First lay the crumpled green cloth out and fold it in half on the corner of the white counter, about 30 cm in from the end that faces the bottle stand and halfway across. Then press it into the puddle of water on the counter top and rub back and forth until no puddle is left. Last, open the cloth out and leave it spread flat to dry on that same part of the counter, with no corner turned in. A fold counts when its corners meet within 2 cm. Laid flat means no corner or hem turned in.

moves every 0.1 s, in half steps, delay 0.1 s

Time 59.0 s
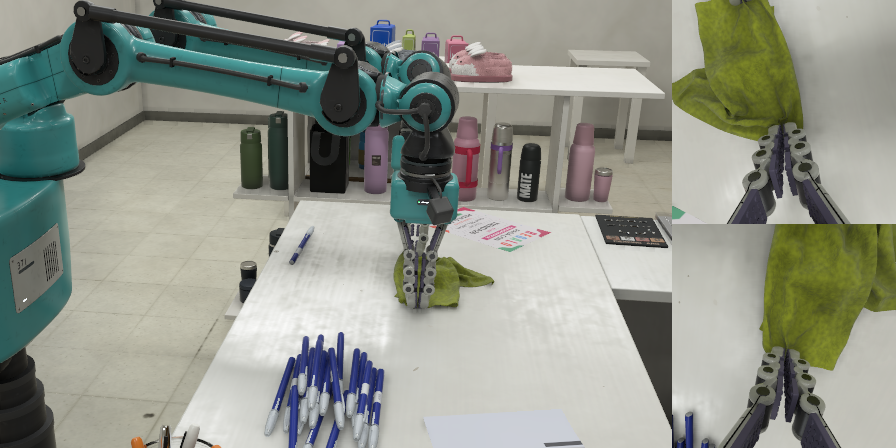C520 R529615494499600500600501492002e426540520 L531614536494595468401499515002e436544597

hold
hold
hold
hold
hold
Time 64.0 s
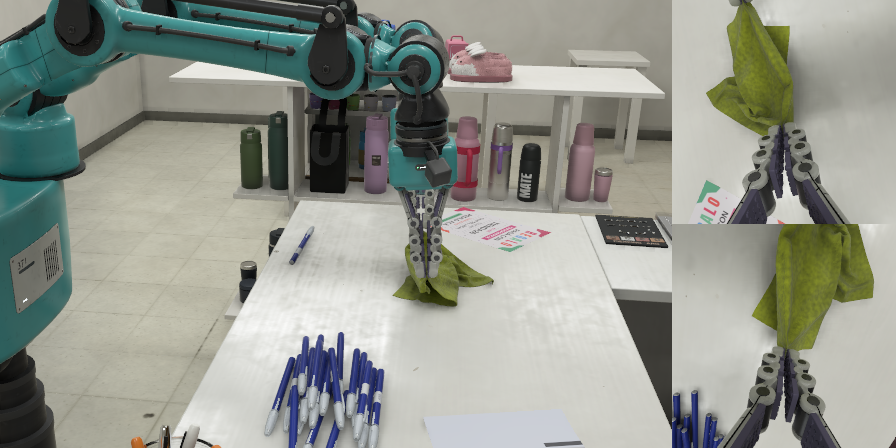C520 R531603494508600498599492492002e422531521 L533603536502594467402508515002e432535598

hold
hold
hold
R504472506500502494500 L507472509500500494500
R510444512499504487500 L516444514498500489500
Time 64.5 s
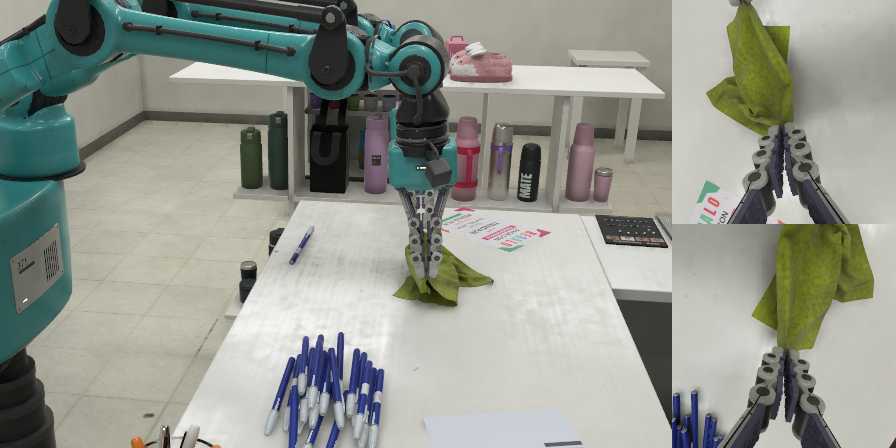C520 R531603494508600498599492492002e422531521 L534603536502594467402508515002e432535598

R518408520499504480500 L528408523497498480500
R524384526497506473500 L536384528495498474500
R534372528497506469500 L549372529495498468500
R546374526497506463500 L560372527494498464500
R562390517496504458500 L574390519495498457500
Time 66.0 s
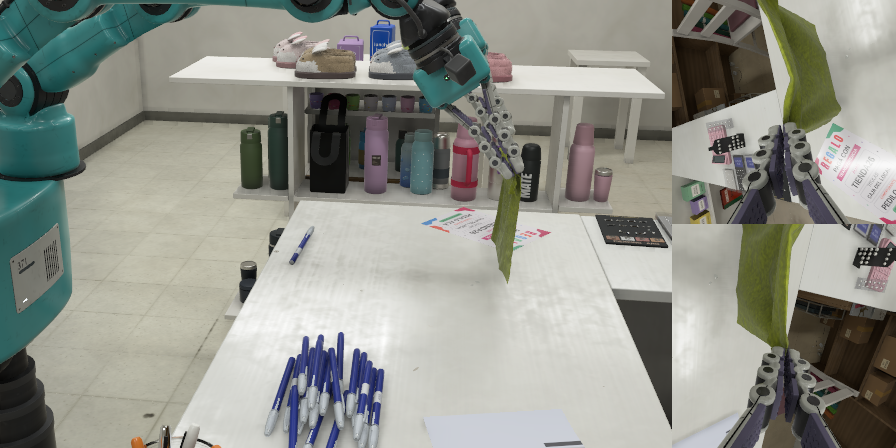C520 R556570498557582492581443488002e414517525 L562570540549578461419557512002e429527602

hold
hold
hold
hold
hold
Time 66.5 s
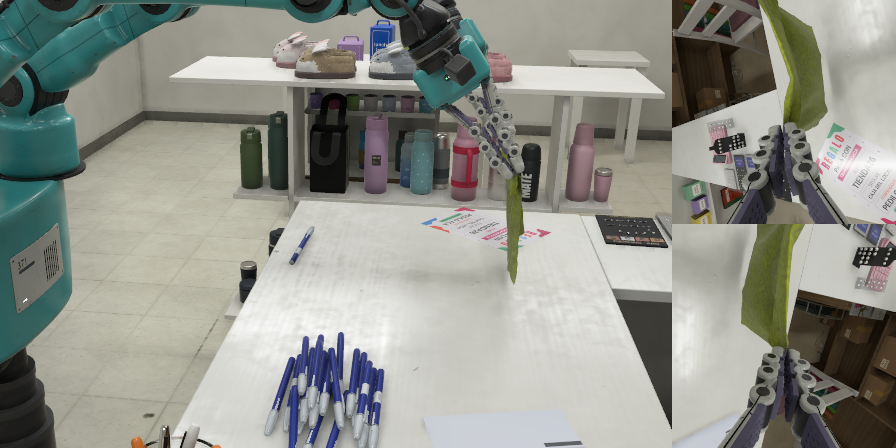C520 R556570498557582492581443488002e414517525 L562570540549578460419557511002e429526602

hold
hold
hold
hold
hold
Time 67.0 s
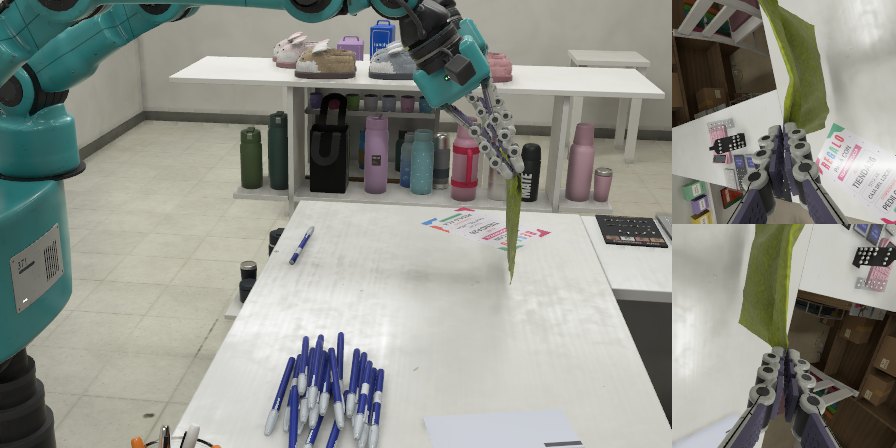C520 R556570498557582492581443488002e414517525 L562570540549578460419557511002e429526602

hold
hold
hold
hold
hold
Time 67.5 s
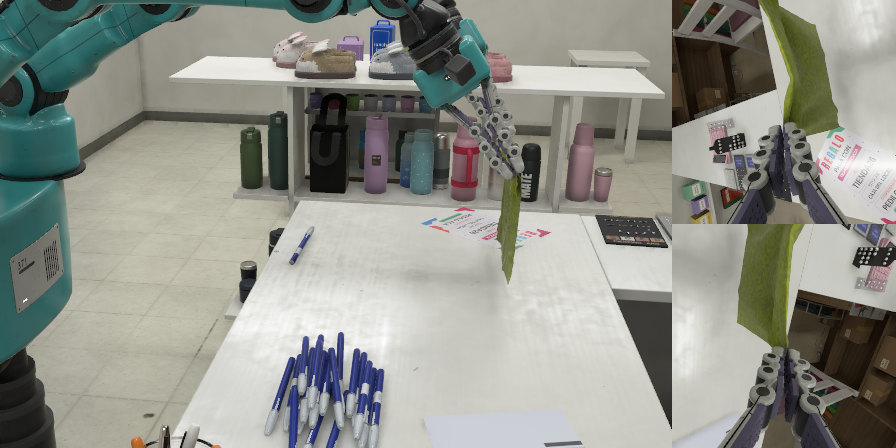C520 R556570498557582492581443488002e414517525 L562570540549578460419557511002e429526602

hold
hold
hold
hold
hold
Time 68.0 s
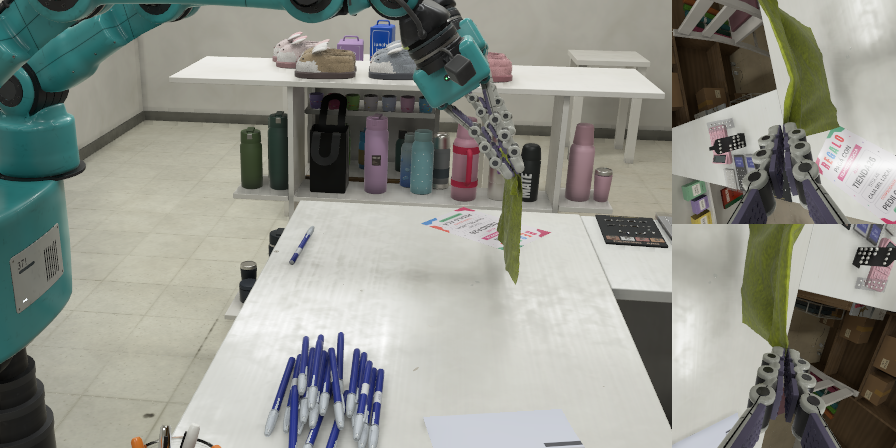C520 R556570498557582492581443488002e414517525 L562570540549578460419557511002e429526602

hold
hold
hold
hold
hold
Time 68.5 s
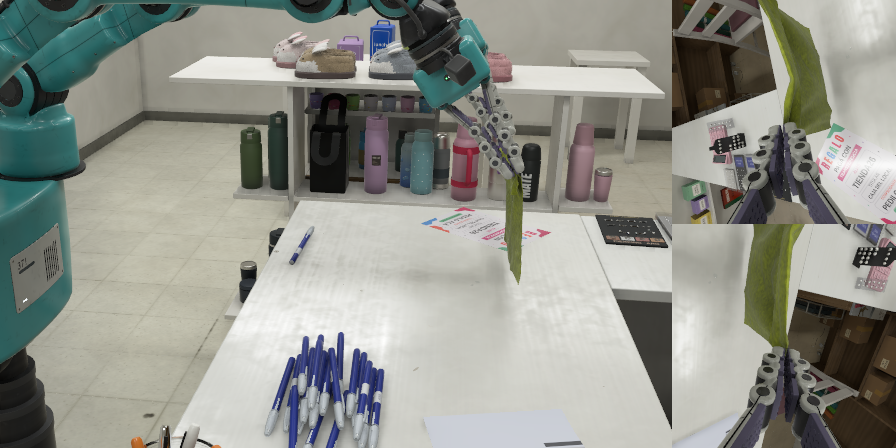C520 R556570498557582492581443488002e414517525 L562570540549578460419557511002e429526602

hold
hold
hold
hold
hold
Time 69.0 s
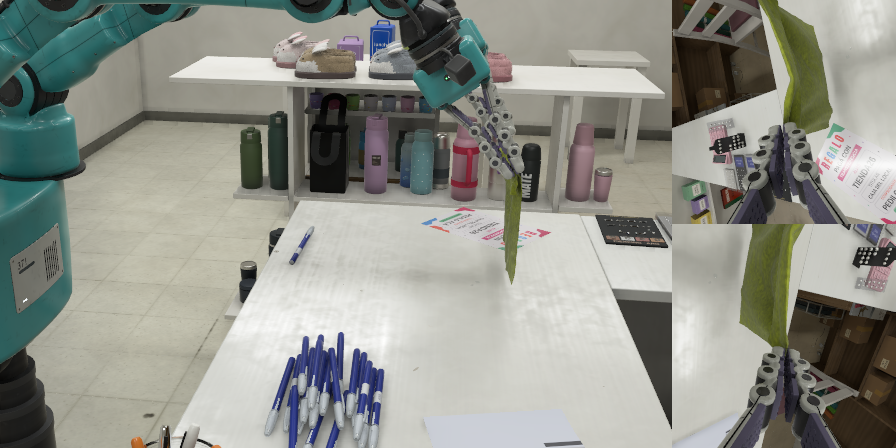C520 R556570498557582492581443488002e414517525 L562570540549578460419557511002e429526602

hold
hold
hold
hold
hold
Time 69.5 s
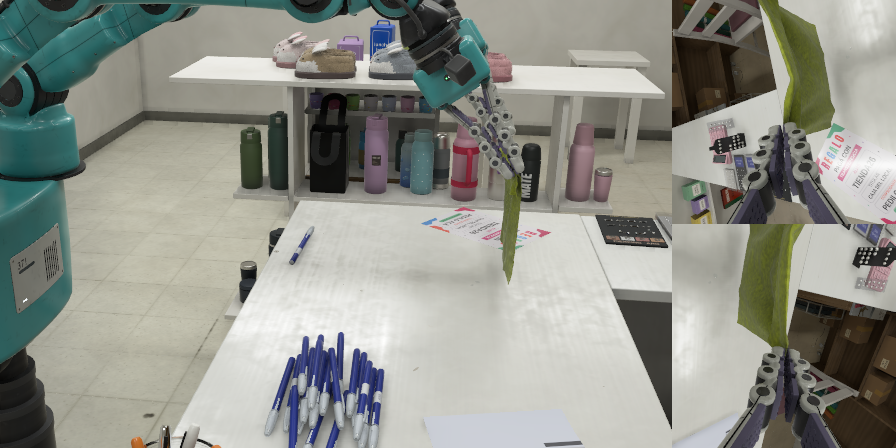C520 R556570498557582492581443488002e414517525 L562570540549578460419557511002e429526602

hold
hold
hold
hold
hold
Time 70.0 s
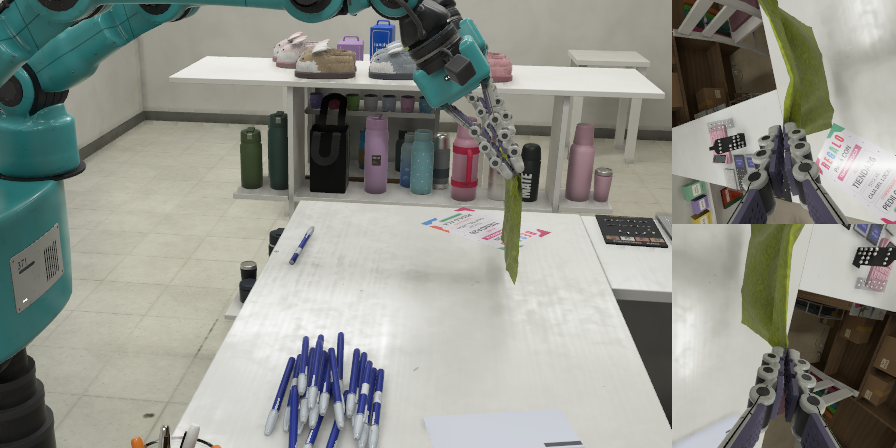C520 R556570498557582492581443488002e414517525 L562570540549578460419557511002e429526602

hold
R489514502500500504500 L488516504500500504500
R477536504501500513500 L476536506502500511500
R459560506502500524500 L456560509504500523500
R443574509505500534500 L440574512505500534500
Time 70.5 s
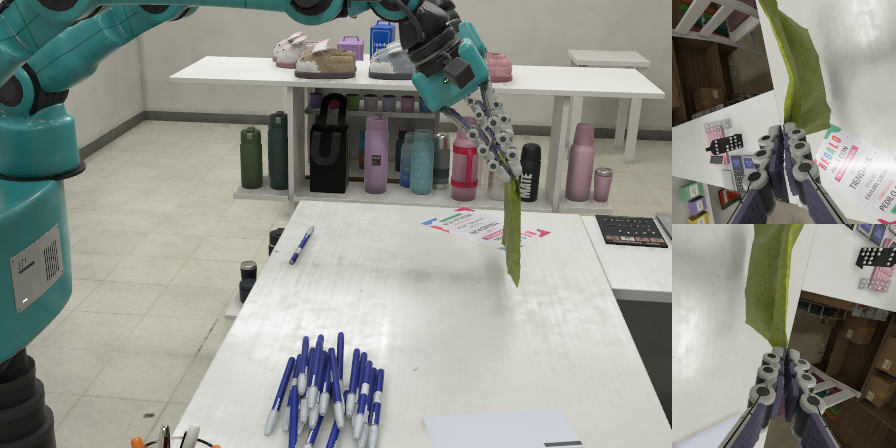C520 R555572498555583492582444488002e414517525 L561572541548579461418556511002e429526602

R430580510505500543500 L427580513505500543500
R421580511506500547500 L420582513506500547500
R417580512507500550500 L418580514507500550500
R416580514506500551500 L416580514507500550500
R413580515507500550500 L413578515507500550500
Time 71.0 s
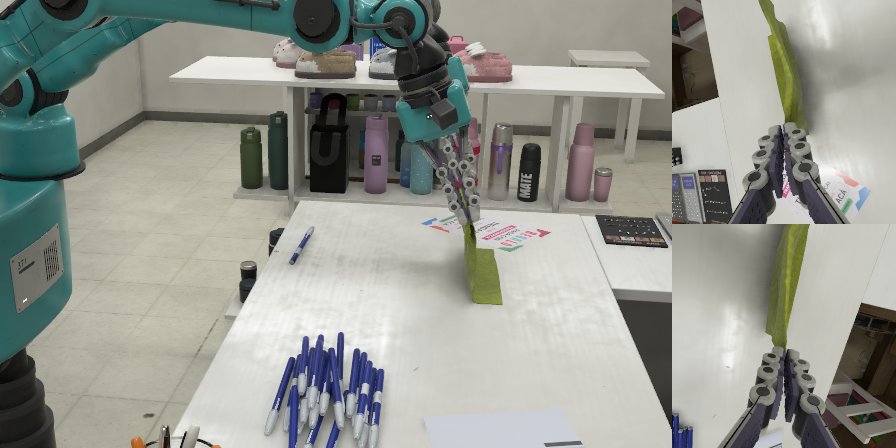C520 R542588499532595495594468487002e416521525 L548588543526589463406532513002e430527602

R413574515506500547500 L413576515506500547500
R413562515505500538500 L413562515505502538500
R416544514505500527500 L416546514505502527500
R425528513502500518500 L425528513
R439516509 L438516511503500510500
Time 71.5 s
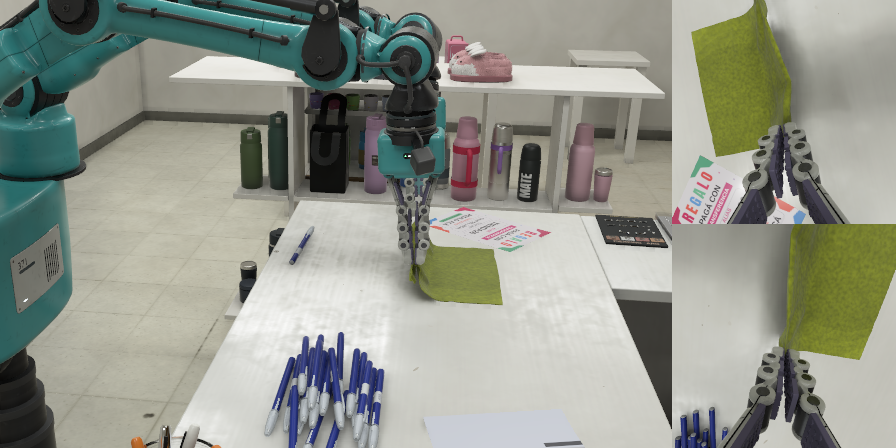C520 R526603502505600499599495486002e418524525 L532602545500594467401505514002e431529602

R466510506 L466510506
R492510504 L492512504
R515514499 L515516499
R529520498 L529520498
R536526496 L536524496
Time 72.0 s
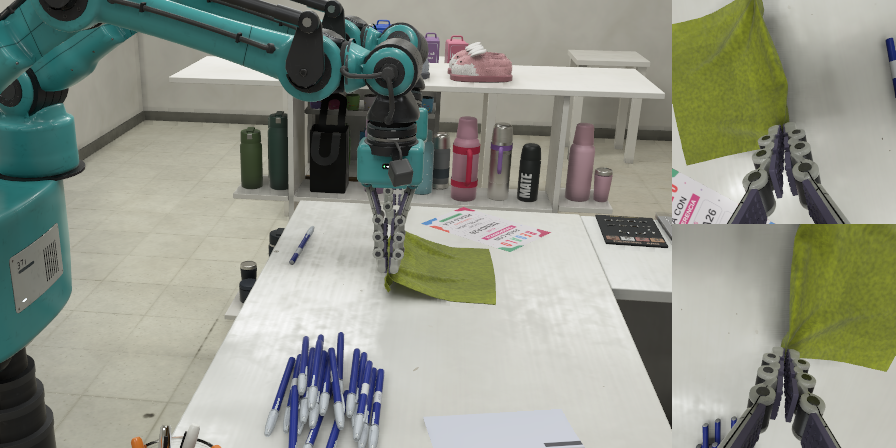C520 R520606503501600499599499486002e417521525 L526606546496595468401501513002e429525602

R536528496 L536528496
R531528497 L531528497
R524528498 L524528498
R515524501 L515524501
R506518502 L506518502
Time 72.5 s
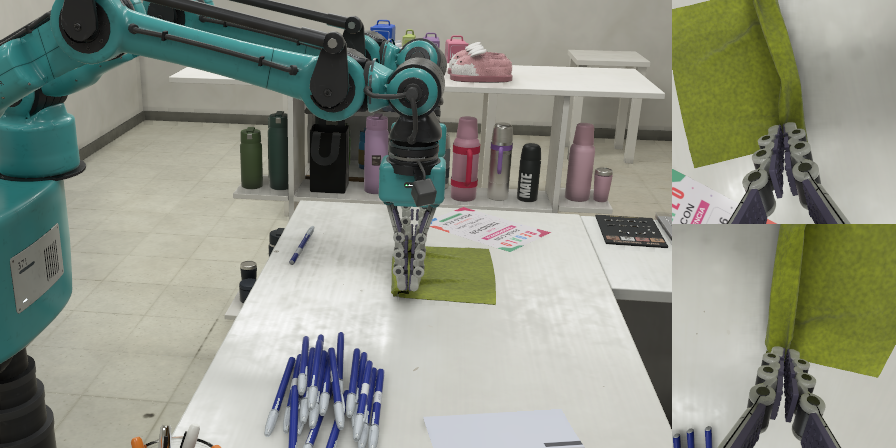C520 R526611502500600499599500486002e422531524 L532611545496595468401500514002e434537601

R501510503 L501510503
L499504502
hold
hold
R500498500502500501512 L499498502500500500512
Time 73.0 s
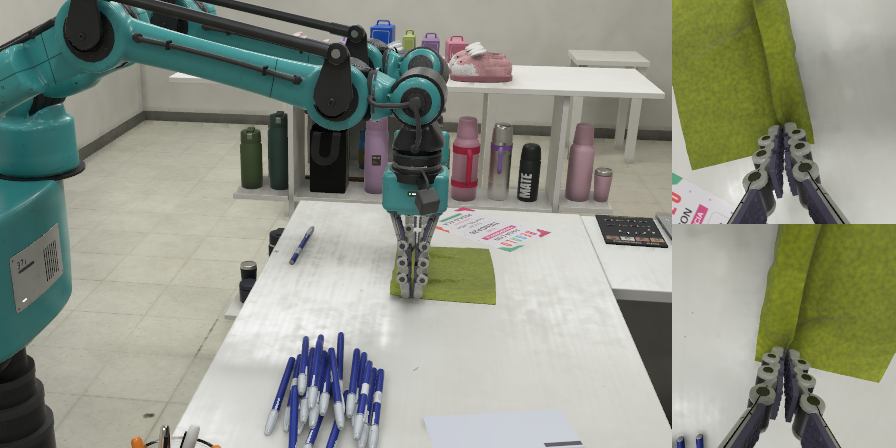C520 R528614502501600499599499486002e424533524 L533614545496595468401501514002e435539601

R499496502 L500496500
hold
R497496501500500500500 L497496501
hold
hold
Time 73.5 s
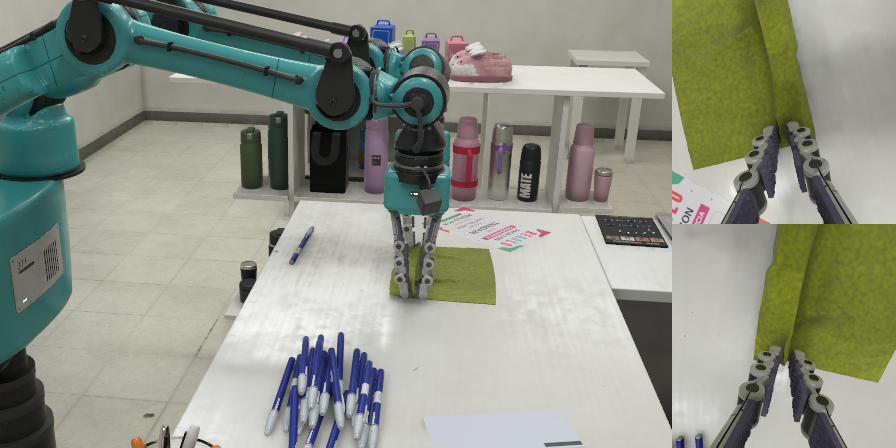C520 R528614501500600500599500486013e424534524 L534614545496595468401500514013e435540601

L497496501
R497494501 L497494501
R497482501 L497482501
R497468501 L497468501501500498500
R495460502498500493500 L495460502510498491500
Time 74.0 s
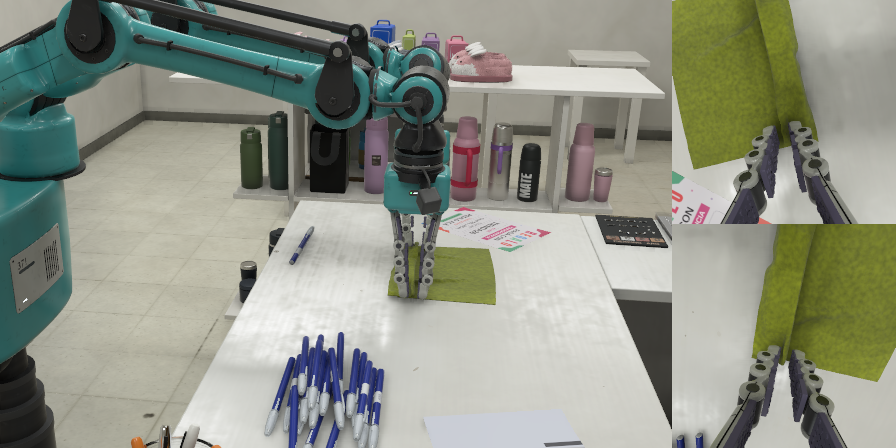C520 R528614501500600500599500486014e424533524 L534613545496595468401500514014e435539601

R492458505497500484500 L492460504517498483500
R487466506498500478500 L488468504526496476500
R485474507496500475500 L487476506529496473500
R485482507497500473500 L489482507531496469500
R486486508496500475500 L490488505531496469500
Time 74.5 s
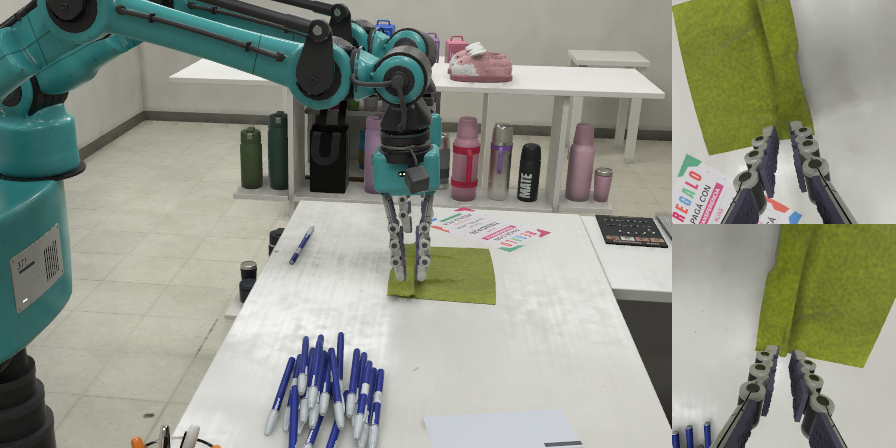C520 R526607502510600499599490486014e417522525 L532607545507598479401509513014e430529599

R486488508498500478500 L492490505527498474500
R489488507499500485500 L492490504520498480500
R492492504499500491500 L495492502513498488500
hold
hold
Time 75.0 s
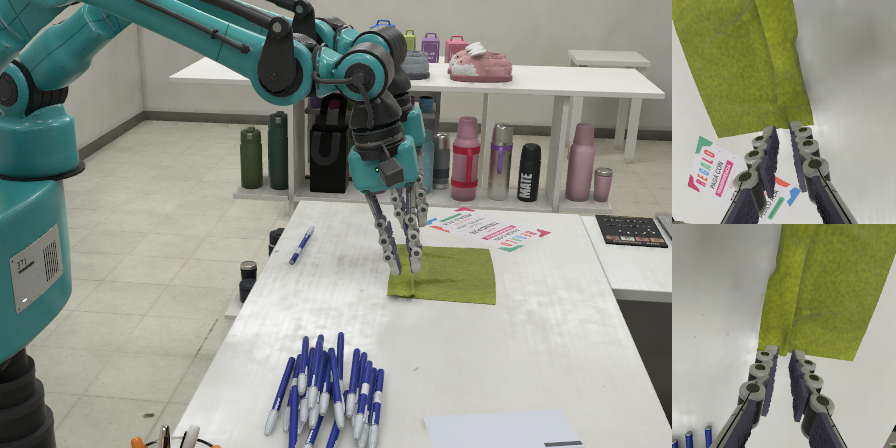C520 R524606503523597497596477487014e410513526 L531606546523597495404523514014e423521596

hold
hold
hold
hold
R496512500 L492514504
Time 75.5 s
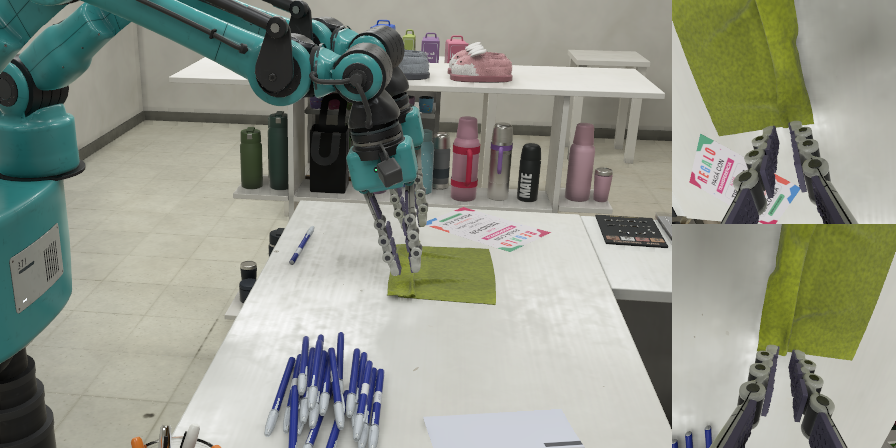C520 R524606503523597497596476487014e410512526 L531606546524597497404524513014e422521595

R493528502 L488530504
R491538501 L488540504
R494538500 L492538504
R496530500 L495530502
R497520501 L497520503
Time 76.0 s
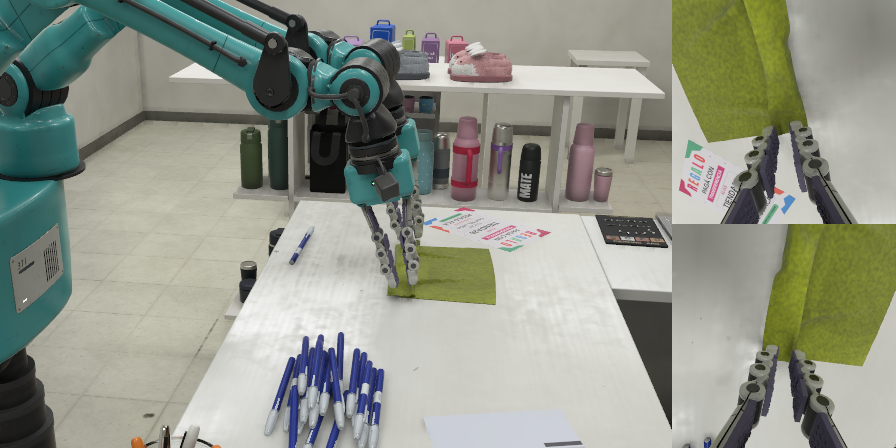C520 R524611503523597497596476487014e411513526 L530611546524597497404524513014e423521595

R496510500 L496510505
R492502499 L493502508
R484500498 L486500510
R473498498 L474500512
R461498502 L462498511
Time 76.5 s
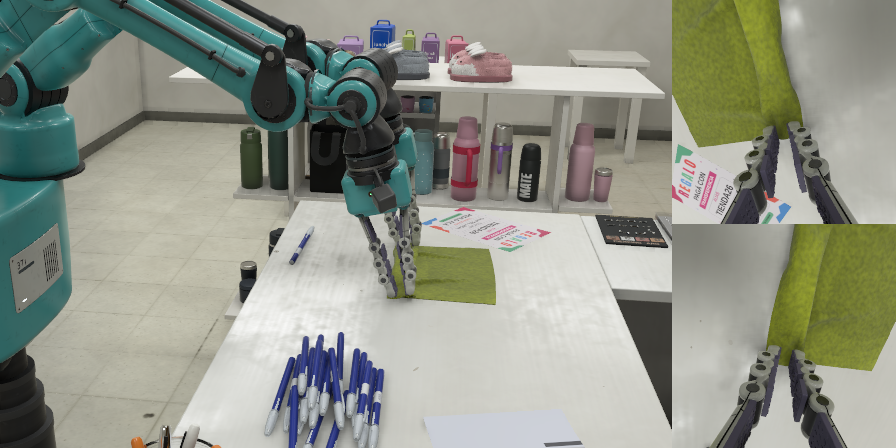C520 R523614502523597497596476487013e411514526 L529614546524597497404524513013e423521595

R449496506 L449498511
R443496509 L443496509
R443496509 L443496509
R450498509 L450498509
R459498508 L459498508
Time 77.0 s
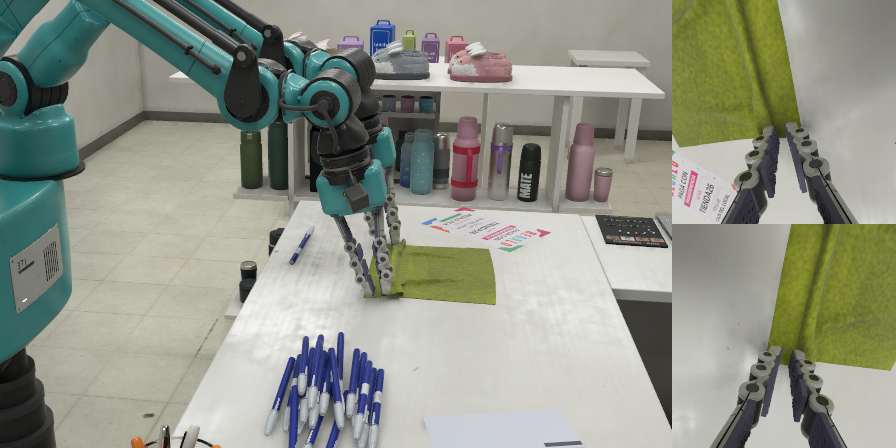C520 R514614503524597497596476487013e406508526 L520614548524597497404525513013e417514597

R472498507 L472498507
hold
hold
hold
hold
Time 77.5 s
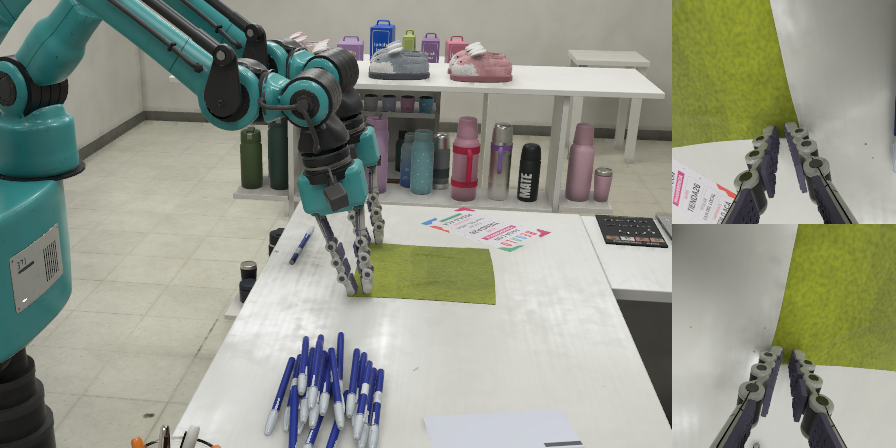C520 R508614504524597497596476487013e403505527 L515614549524597497404524513013e414511597

R496474500 L497472503
R494448500 L494446504
R484416498 L486414510500500504500
R470396493 L474396518501500509500
R452392486 L461392530503500516500
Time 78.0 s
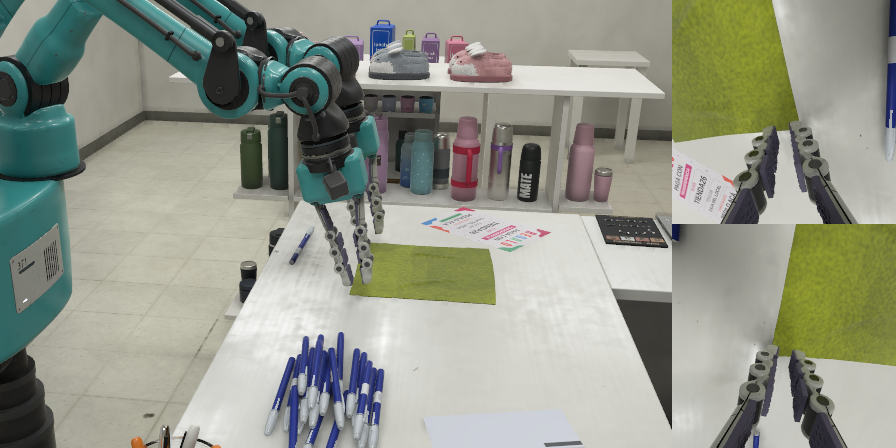C520 R508608503523597497596477487014e400503527 L514608549523597497404524513014e412508599

R437396479 L450396543502500522500
R426400475 L441400550502500529500
R422406473 L437406554503500531500
R432422477 L447420546503500527500
R447442482 L458440538503500520500
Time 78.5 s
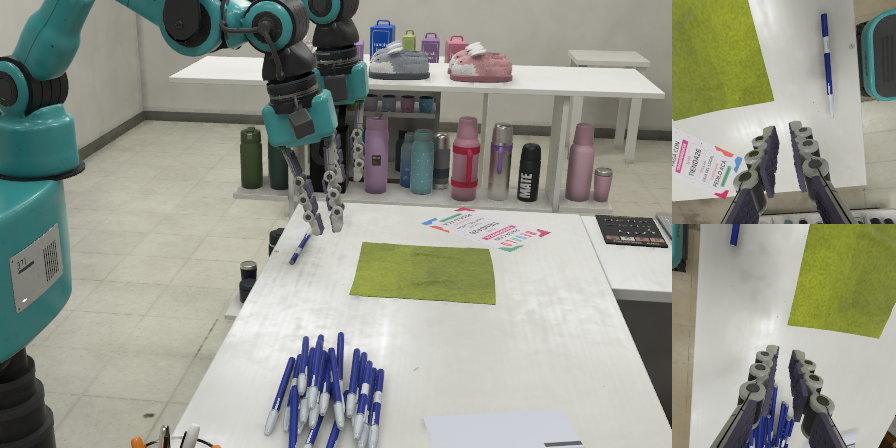C520 R498590500523597497596476487014e385493529 L506590556511599498402511514014e406501604

R468464488 L475464523
L487482512
hold
hold
hold
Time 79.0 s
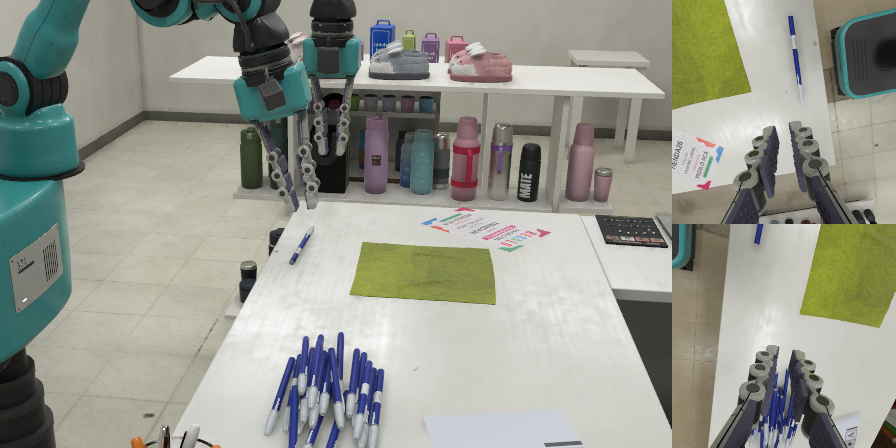C520 R490581497523597497596476487014e378489530 L500581561500600500401500514014e404499606

hold
hold
hold
hold
hold
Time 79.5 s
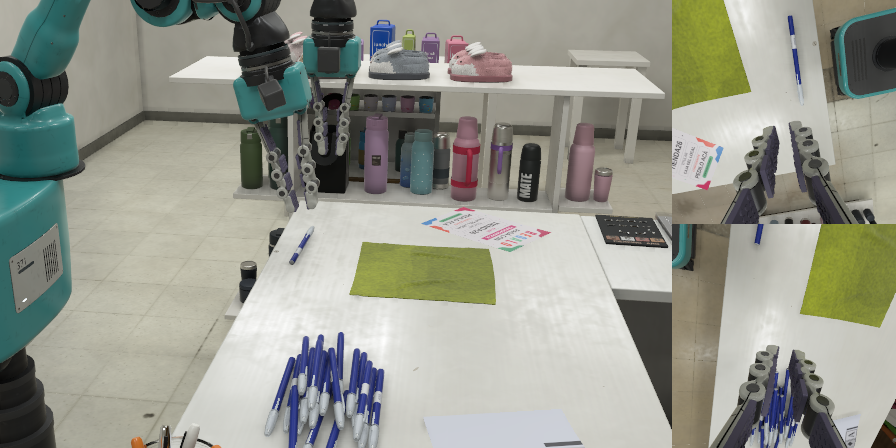C520 R490581497523597497596476487014e377489530 L500581561500600500401500514014e404499606

hold
hold
hold
hold
hold
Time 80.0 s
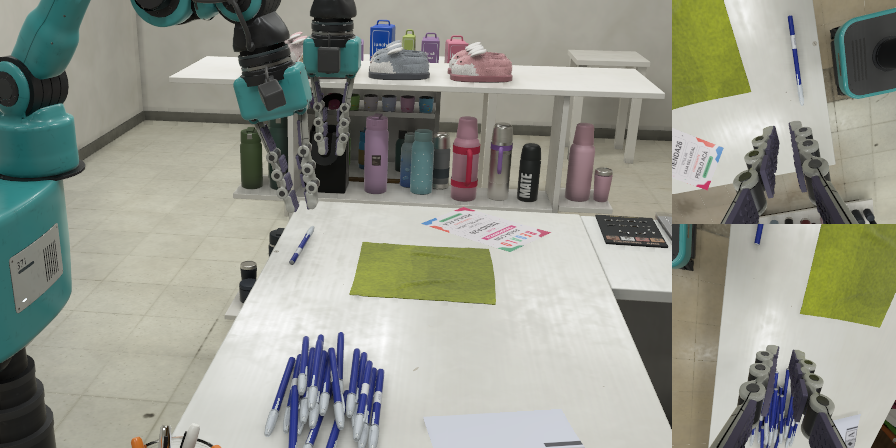C520 R490581497523597497596476487014e378489530 L500581561500600500401500514014e404499606

hold
hold
hold
hold
hold
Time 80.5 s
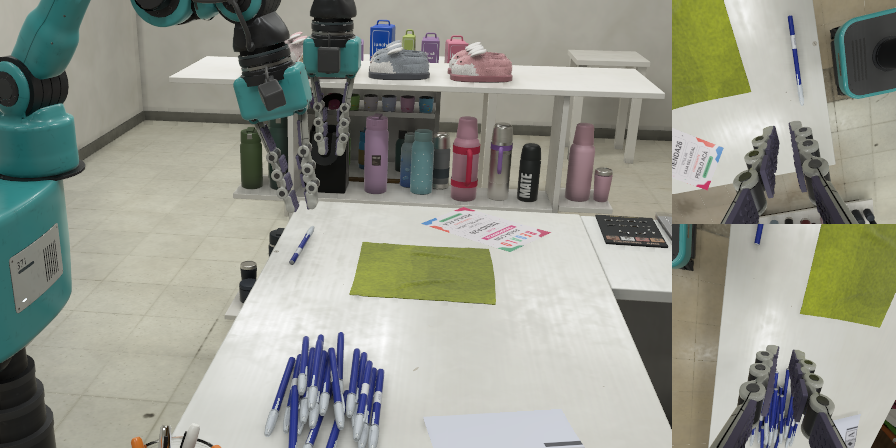C520 R490581497523597497596476487014e378489530 L500581561500600500401500514014e404499606

done
